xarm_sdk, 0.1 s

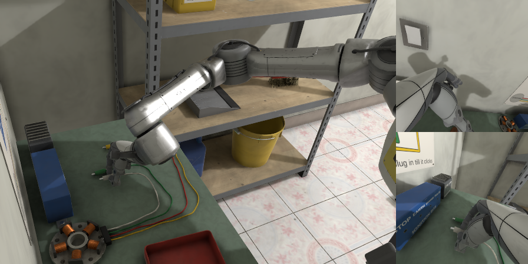R 725 -295 31, 35 7 -93, 22 -98 0, 0, tips 18 41 121, 19 61 123, 7 48 68, -11 45 61. L 607 260 341, 36 -65 -67, -86 -50 3, 104, tips 9 10 133, 25 -112 135, 6 -113 135, -11 -113 131. Camera 697 415 768, -20 -75 -63, -98 18 10
right.set_servo_cartesian([725.0, -294.6, 30.9, 179.8, -20.9, 12.6])
right.set_gripper_position(0)
right.move_thumb(18.1, 40.5, 121.4)
right.move_index(19.1, 61.3, 122.5)
right.move_middle(7.0, 47.6, 67.8)
right.move_ring(-10.7, 45.2, 60.8)
left.set_servo_cartesian([606.6, 259.7, 341.2, 177.4, -48.1, -57.8])
left.set_gripper_position(850)
left.move_thumb(8.8, 9.9, 133.1)
left.move_index(24.9, -112.5, 134.8)
left.move_middle(6.5, -112.5, 135.3)
left.move_ring(-11.4, -113.3, 131.3)

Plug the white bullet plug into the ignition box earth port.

right.set_servo_cartesian([755.7, -286.2, 39.0, 179.8, -20.8, 13.7])
right.set_gripper_position(4)
right.move_thumb(18.6, 53.1, 116.3)
right.move_index(21.6, 48.7, 116.3)
right.move_middle(6.9, 48.0, 66.8)
right.move_ring(-10.7, 45.8, 59.4)
left.set_servo_cartesian([607.0, 260.0, 340.6, 177.4, -48.1, -57.8])
